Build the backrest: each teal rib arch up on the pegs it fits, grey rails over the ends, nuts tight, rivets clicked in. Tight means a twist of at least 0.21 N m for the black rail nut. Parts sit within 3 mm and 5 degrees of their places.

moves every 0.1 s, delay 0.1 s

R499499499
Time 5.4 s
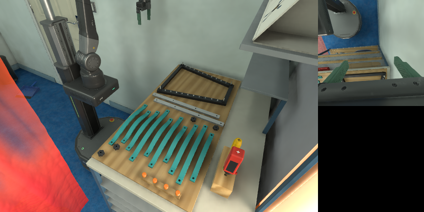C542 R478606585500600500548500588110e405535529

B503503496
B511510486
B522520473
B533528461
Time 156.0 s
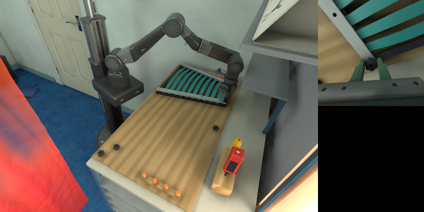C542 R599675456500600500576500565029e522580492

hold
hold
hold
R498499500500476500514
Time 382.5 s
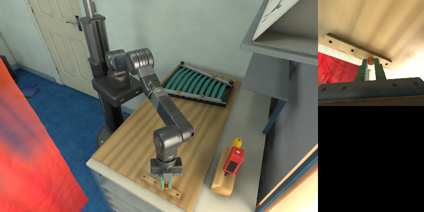C542 R510678328502597476600500506015e482597428

R501471505
R504464517500497500500
R508469531500494500500
R512480544500492500500
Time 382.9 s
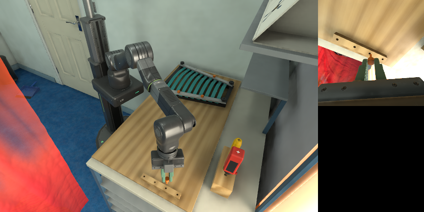C542 R512666335503597476599499511015e481586434

R514492552500491500500
R515498555500490500500
R515499555500489500500
R515499555500489500500
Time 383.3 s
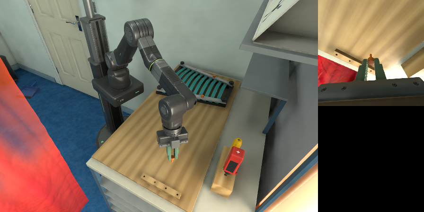C542 R518664357507597477597500525015e481569448

R515499555501490500500
R515499555501490500500
R515499554500490500500
R515499555500490500500
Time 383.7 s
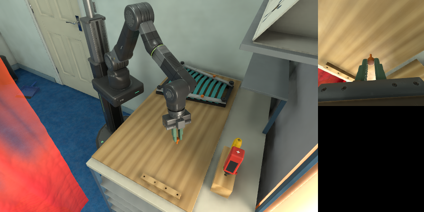C542 R525664380510597478592500540015e481558462

R514499555501490500500
R514500554501489500500
R515500554500489500500
R515499555500490500500
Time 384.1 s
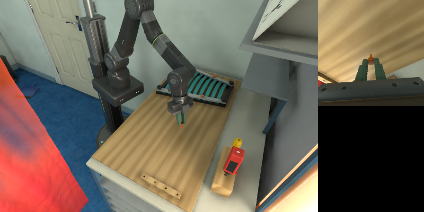C542 R532664403513597479584500554015e481551475

R514499555501490500500
R514499554501489500500
R514499554500489500500
R514499555500490500500
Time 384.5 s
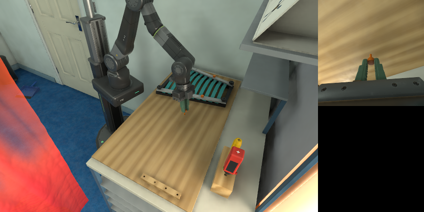C542 R539664426516597482575500566015e480547487

R514499555501490500500
R514500554501490500500
R514500554500490500500
R514500554500489500500
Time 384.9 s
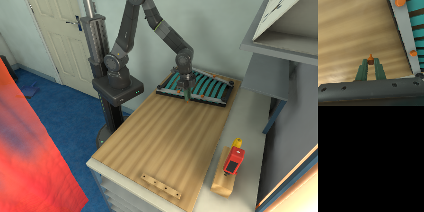C542 R546664450518597484564501576015e479544498

R514499554501489500500
R514499554501490500500
R514499554501490500500
R514499554501489499500
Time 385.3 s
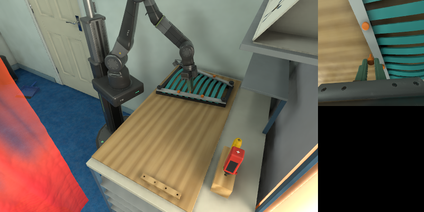C542 R552664473520597487552501586015e479543507

R514499554501489499500
R514500554500490500500
R514500554500490500500
R514500554501490500500
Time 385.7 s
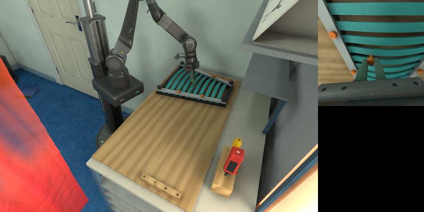C542 R559664496522597490538501593015e481543516

R514499554501489500500
R514499554501489500500
R514499553501490500500
R514499553501490500500
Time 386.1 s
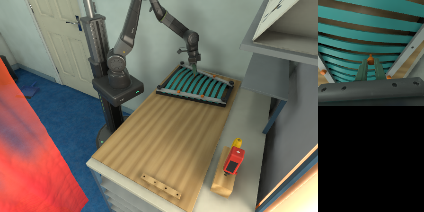C542 R566664520523597494523500597015e483545525

R514499553500490499500
R513499549500490499500
R510501543501491500500
R507504529501494500500
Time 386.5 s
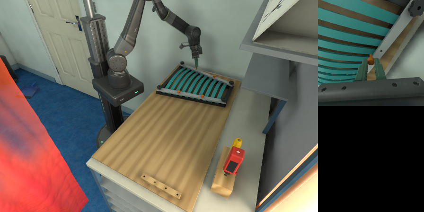C542 R572664541524597497509500600015e487548533

R504507515
R501505505
hold
R499500500500499500500
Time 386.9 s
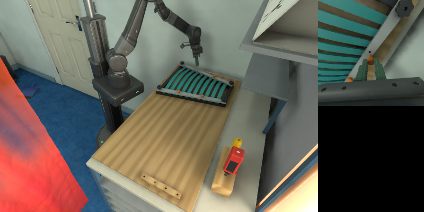C542 R573666545524597498507500600015e489550536

hold
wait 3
R499499498
R499500497
hold
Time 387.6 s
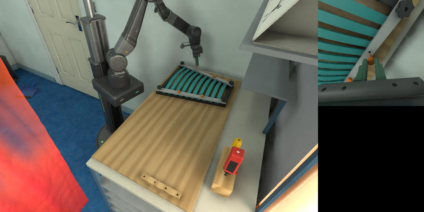C542 R573666545524597498506500600015e489550535

hold
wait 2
R499501499
R498503499
R499505499
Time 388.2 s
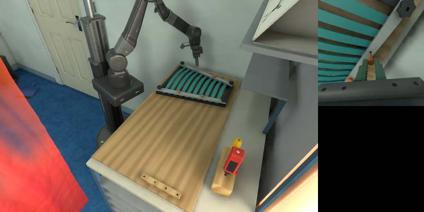C542 R573667544524597498506500600015e489550535

R499505500
R499505500
R499505500
R499505499
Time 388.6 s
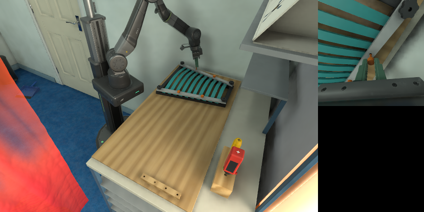C542 R573669545524597498506500600015e491551536

R499505499
R499505499
R499505500
R499505500
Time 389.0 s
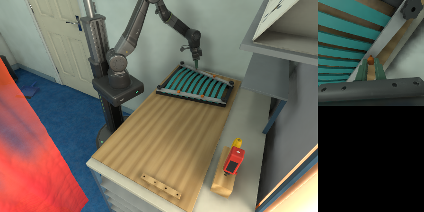C542 R573672544524597498506500600015e492552537

R499505500
R499505499
R499505499
R499504499
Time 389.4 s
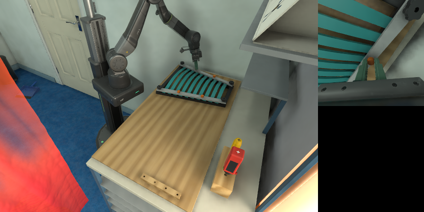C542 R573674544524597498506500600015e493553537

R499503500
R499503500
hold
hold
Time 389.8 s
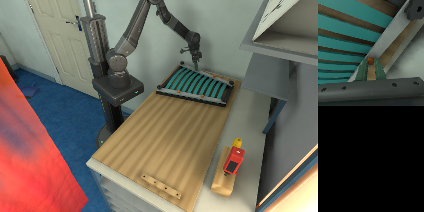C542 R573675544524597498506500600015e494553537

R498501500
R498500499
R498499499
R498498499
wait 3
R499499500
hold
hold
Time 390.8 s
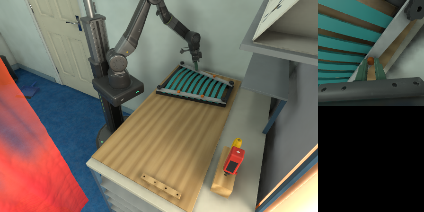C542 R573675544523597499506500600015e494553537

hold
R499499499500500500514
R499499499500500500513
hold
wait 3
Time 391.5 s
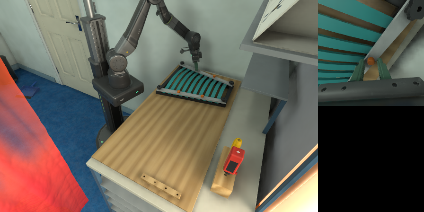C542 R573675544523597498506500600028e494553537

R499495500
R499483500
R495471497
R486464491500501502500
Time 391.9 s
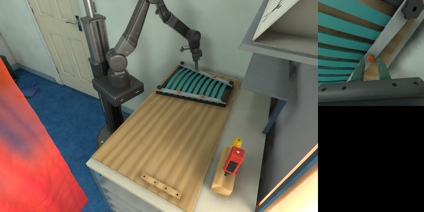C542 R572668544524597498506500600028e490550535

R475465484501503505500
R466470478501504507500
R461476475500504509540
R459478475501504509540
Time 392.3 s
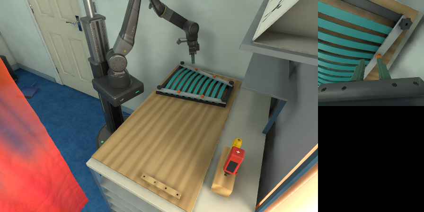C542 R559655536514599499511500599028e477542529

R460478475501504509540
R462480477501504508540
R468484481500504507540
R477488486500503506540
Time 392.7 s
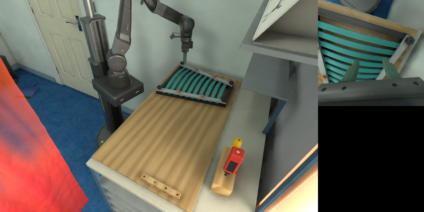C542 R544647527504600500517500599068e464538523

R486492491500501504540
R493497495500500502523
hold
hold
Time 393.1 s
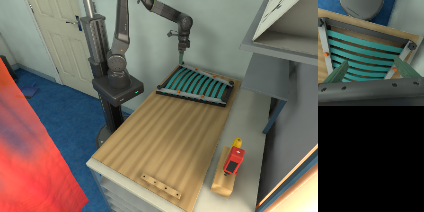C542 R540645524500600500518500598110e462537521

hold
hold
hold
hold
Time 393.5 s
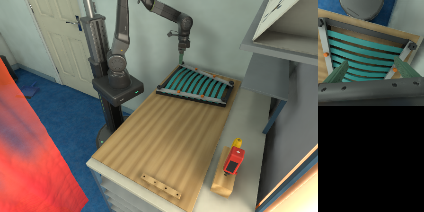C542 R540645524500600500518500598110e462537521

hold
hold
hold
hold
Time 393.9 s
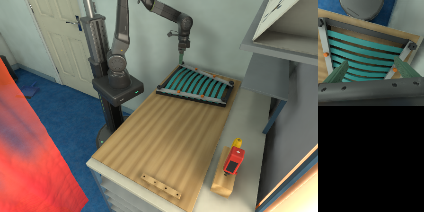C542 R540645524500600500518500598110e462537521

done
